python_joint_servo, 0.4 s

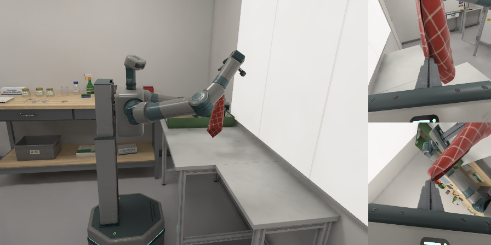R joints 109 43 -67 78 140 -76 110, 625 -131 1342, 7 90 -43, -84 -18 -51, 2. L joints 75 20 -60 71 133 -72 -65, 658 -77 1045, -30 -91 -28, -95 31 0, 2. Torso joints 610. Base. Camera 43 -1658 1536, 21 93 -31, 98 -21 4
right.servo_j([1.910, 0.752, -1.177, 1.362, 2.439, -1.322, 1.923])
right.gripper.move(0.002)
left.servo_j([1.304, 0.353, -1.049, 1.238, 2.327, -1.252, -1.140])
left.gripper.move(0.002)
torso.move(0.610)
base.move(0.000, 0.000, 0.000)

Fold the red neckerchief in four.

right.servo_j([1.958, 0.703, -1.166, 1.273, 2.376, -1.474, 1.637])
right.gripper.move(0.000)
left.servo_j([1.378, 0.453, -1.087, 1.353, 2.261, -1.237, -1.004])
left.gripper.move(0.000)
